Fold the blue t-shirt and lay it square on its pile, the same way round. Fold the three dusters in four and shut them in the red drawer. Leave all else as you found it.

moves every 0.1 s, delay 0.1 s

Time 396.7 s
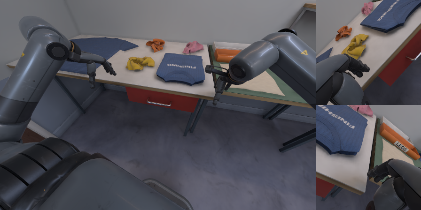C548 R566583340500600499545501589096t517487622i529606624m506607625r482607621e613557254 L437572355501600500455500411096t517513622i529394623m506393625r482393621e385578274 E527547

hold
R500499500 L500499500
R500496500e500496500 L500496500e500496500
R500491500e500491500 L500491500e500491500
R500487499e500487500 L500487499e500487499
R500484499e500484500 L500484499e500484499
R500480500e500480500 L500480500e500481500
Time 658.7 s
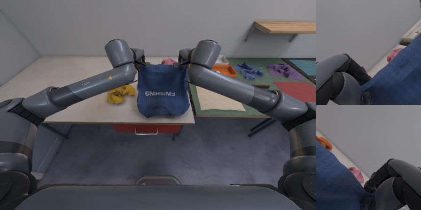C552 R529581374501594534488466593006t516536623i524557626m506559625r487546619e607568287 L478582375501594534483534407003t514461622i524442625m506441625r487447622e397568291 E500552

R501513514 L500513515
R501513514e496502503 L501512514e504502503
R501513514 L500513514500499499500
R500512514 L500513515
R500513514 L500513515
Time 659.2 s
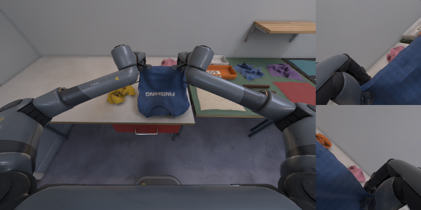C552 R530589382500594534488466593006t516536623i524557626m506559625r487546619e604570288 L478589383501594534484533407003t514461622i524442625m506441625r487447622e400571292 E500552

R501513515 L500513514
R501513515 L501513514
R501513515 L501513514
R501513514 L500512515
R501513515 L500513515
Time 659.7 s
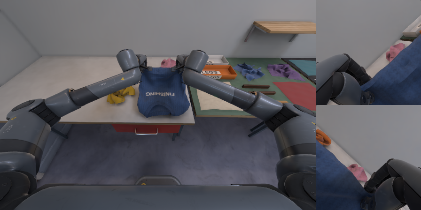C552 R530596390501594534488466593006t516536623i524557626m506559625r487546619e601573291 L478597391501594534484533407003t514461622i524442625m506441625r487447622e404573294 E500552

R500514515 L501514515
R500514516499500500500 L501514516500500500500
R501514516 L500514516499500500500
R501514516499500500500 L500514516
R501515516498500500500 L501515517498500500500
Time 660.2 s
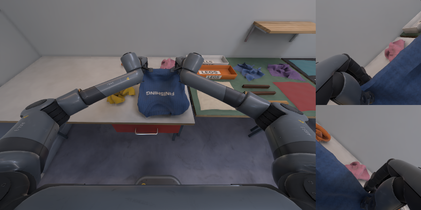C552 R530604399501595533488468594006t516536623i524557626m506559625r487546619e596576293 L478604400501595533484532407003t514461622i524442625m506441625r487447622e409576297 E500552

R501515517 L501515517498500500500
R501515517499500500500 L501515517498500500500
R500515516498499500500e489499508 L500515516e513499507
R501514516e488498508 L500514516499500500500e513498507
R501514516499500500500e487500507 L501514515498500499500
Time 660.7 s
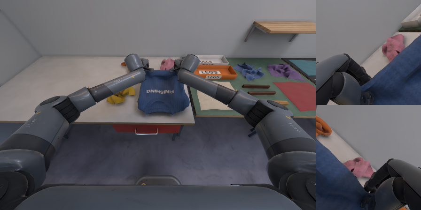C552 R531613408500596529487471595006t516536623i524557626m506559625r487546619e588577298 L478614410500596529484529406003t514461622i524442625m506441625r487447622e418576301 E500552

R501515514498500500500 L501514514
R501513513498500500500 L501515513498500500500
R500512513498500500500 L501514513497500500500
R500513512497500500500 L501512513497500500500
R501513512497500500500 L500513512497500500500
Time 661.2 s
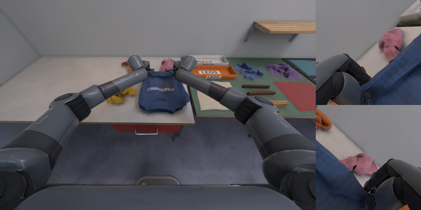C552 R531620416501597524488476596006t516536623i524557626m506559625r487546619e580577302 L479621417501597524484524404003t514461622i524442625m506441625r487447622e427576305 E500552

R501513512497500500500 L501513511497500500500
R501512510498500500500 L501512509
R500507506499500500500 L501507506499500500500
hold
R500500500
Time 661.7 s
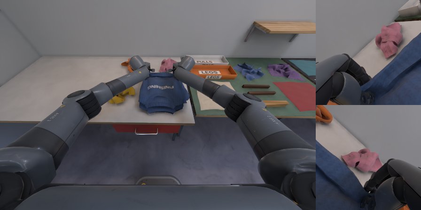C552 R531625420500598521488479597006t516536623i524557626m506559625r487546619e573576305 L479625421501598521484521404003t514461622i524442625m506441625r487447622e434575307 E500552

hold
hold
hold
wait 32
R500499499 L500499499
R500493494501500500500 L499493495501500500500
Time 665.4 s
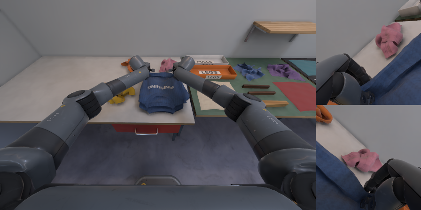C552 R531625420500598521488479597006t516536623i524557626m506559625r487546619e574576305 L479625421501598521484521404003t514461622i524442625m506441625r487447622e434575307 E500552

R500486489503500500500 L498487490503499500500
R499482486503500500500 L498482485504500501500
R499480484503500500500 L499479483503500500500
R499480483503500500500 L498479483503500500500
R499480482503499500500e520496492 L498480483503500500500e477496493
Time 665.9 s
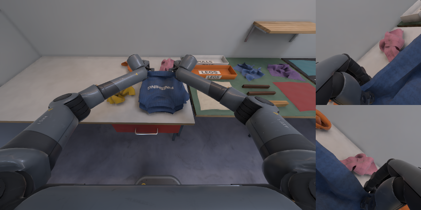C552 R531617413500597526488475596006t516536623i524557626m506559625r487546619e582577301 L479617415501597526484526405003t514461622i524442625m506441625r487447622e425576304 E500552

R499479481503499500500e519495493 L498479481503500500500
R499477480502500500500e518495492 L499477479502500500500
R498476478502500500500e517495492 L499476478502500500500
R498475476502500500500 L498474477502500500500
R499475475502500500500 L498474476502500500500
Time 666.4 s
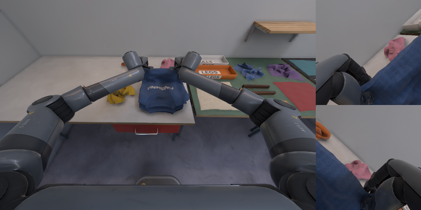C552 R530605402500595531488470595006t516536623i524557626m506559625r487546619e592575297 L478605404501595531484531406003t514461622i524442625m506441625r487447622e413574300 E500552

R499474476502500499500 L498474475502500500500
R498475476502499499500 L498475475502500500500
R498475476502499500500 L499476476502500500500
R499477477 L499477477
R499477478499500500500 L499477478e488488495
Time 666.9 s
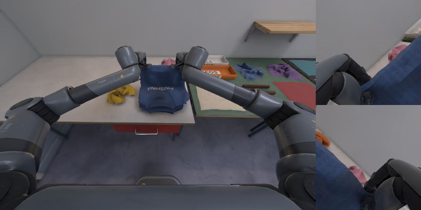C552 R529591389500594535488466593006t516536623i524558626m506559625r487546619e600572292 L477592391501594535484534407003t514461622i524442625m506441625r487447622e404572295 E500552

R499478478 L499477478499500501500
R498477478 L499478478498500501500
R498478478499500500500 L499479478
R499478479e506488498 L498478479499500500500
R499479479498500500500e506487498 L499478479
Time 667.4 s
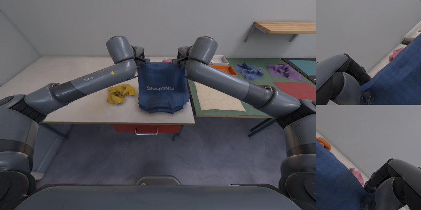C552 R529580377500594533488467594006t516536623i524558626m506559625r487546619e604568289 L477580379500594533484533407003t514461622i524442625m506441625r487447622e398567292 E500552

R499478478e505489498 L499478478499501500500
R498478477e506489497 L499478477498501500500
R499477477499499499500 L498478477
R499477478498500499500 L498477477498500500500
R499477478497500500500 L499477477497500500500
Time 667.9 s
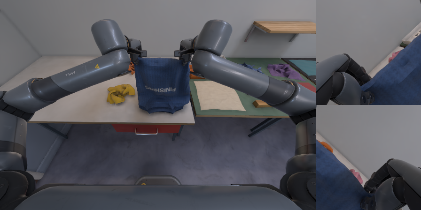C552 R528567366501595531488469594006t516536623i524557626m506559625r487546619e608561288 L476568367501595531484531406003t514461622i524442625m506441625r487447622e394561290 E500552

R498476477496500500500 L499476477496500501500
R498476476496500500500 L498476477496500501500e498483500
R499475476496500500500 L498476476496500500500
R499476476496500500500 L498476475496500500500
R498477475496499500500 L498477475496500501500
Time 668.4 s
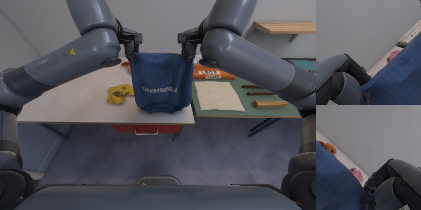C552 R528555353500597525488476596006t516536623i524557626m506559625r487546619e608555288 L475556354501597525484525404003t514461622i524442625m506441625r487447622e393555290 E500552

R499478474496499500500 L499478475497500500500
R499480474497500500500 L499480474497500500500
R498481473497500500500e499486501 L498481472497500500500e500494501
R497482472e503478496 L498482472497500501500e499486498
R498484473498500500500m500486494e504477494 L498484473e496481494
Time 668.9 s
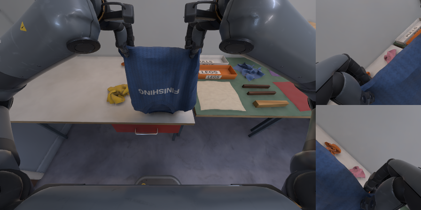C552 R527543338500598519488481597006t516536623i524557626m506559625r488546619e608547289 L474544340501598519484519403003t514461622i524442625m506441625r487447622e392548290 E500552

R499489483498500500500 L499490483e495485494
R500497494 L500498494499500500500
Rt506538480 L500500501
R500501502
hold
